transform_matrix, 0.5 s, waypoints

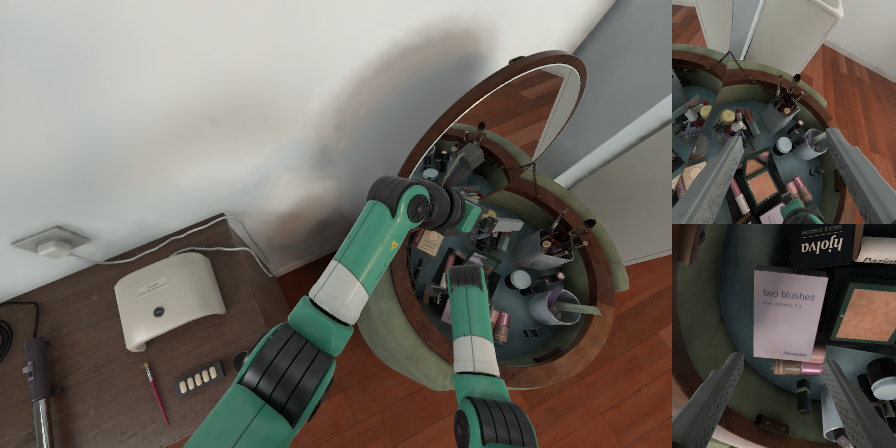R 308 -349 98, -20 -42 -88, 90 -44 0, 73. L 464 -274 393, 18 -80 -56, -70 -51 50, 76. Base. Head 0 69. Camera 256 0 874, 36 0 -93, 0 -100 0
right matrix: 0.386 0.900 -0.204 0.308 0.793 -0.437 -0.425 -0.349 -0.471 0.002 -0.882 0.098; gripper: 0.073
left matrix: 0.688 -0.702 0.183 0.464 -0.305 -0.509 -0.805 -0.274 0.658 0.498 -0.564 0.393; gripper: 0.076
base: 0.000 0.000 0.000
head: 0.000 1.200

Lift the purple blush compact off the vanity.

right matrix: 0.390 0.899 -0.200 0.296 0.796 -0.438 -0.417 -0.373 -0.463 0.003 -0.887 0.046
left matrix: 0.689 -0.702 0.183 0.464 -0.305 -0.509 -0.805 -0.274 0.658 0.499 -0.565 0.393
